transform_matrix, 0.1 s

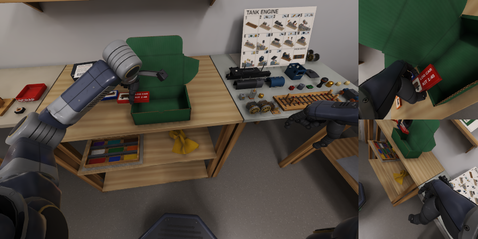R 368 -332 960, 0 1 -100, 77 64 0, 44, tips 15 6 124, 15 87 125, 6 43 74, -10 40 66, -21 39 60. L 538 212 929, -4 26 -96, -99 -14 0, 29, tips 15 -16 124, 15 -75 125, 6 -45 63, -10 -42 56, -22 -42 51. Base. Camera 110 4 1312, 64 4 -77, 6 -100 0
right matrix: -0.641 0.767 -0.003 0.368 0.767 0.641 0.006 -0.332 0.007 0.002 -1.000 0.960; gripper: 0.044; thumb: 0.015 0.006 0.124; index: 0.015 0.087 0.125; middle: 0.006 0.043 0.074; ring: -0.010 0.040 0.066; little: -0.021 0.039 0.060
left matrix: 0.134 -0.990 -0.041 0.538 -0.955 -0.140 0.260 0.212 -0.263 0.004 -0.965 0.929; gripper: 0.029; thumb: 0.015 -0.016 0.124; index: 0.015 -0.075 0.125; middle: 0.006 -0.045 0.063; ring: -0.010 -0.042 0.056; little: -0.022 -0.042 0.051
base: 0.000 0.000 0.000

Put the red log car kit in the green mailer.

right matrix: -0.641 0.767 -0.003 0.368 0.767 0.641 0.007 -0.332 0.007 0.003 -1.000 0.961; thumb: 0.015 0.006 0.125; index: 0.015 0.086 0.125
left matrix: 0.150 -0.988 -0.041 0.551 -0.953 -0.156 0.259 0.159 -0.262 0.000 -0.965 0.929; gripper: 0.014; thumb: 0.016 -0.028 0.123; index: 0.017 -0.063 0.123; ring: -0.011 -0.042 0.056
